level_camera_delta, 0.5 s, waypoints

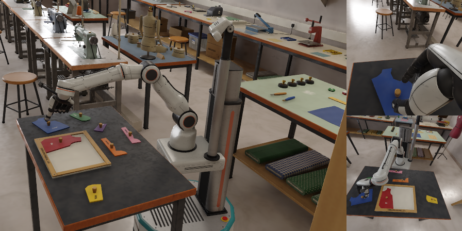R -594 837 1791, -45 89 4, 1 -4 100, 26, tips 21 34 177, 21 100 178, 9 62 105, -14 57 94, -30 55 85. Base. Camera 1711, 3 40 92, 100 -8 0

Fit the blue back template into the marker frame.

R492509516500499500499t500500500i500499500m500500500r500500500l500500500 B500500500
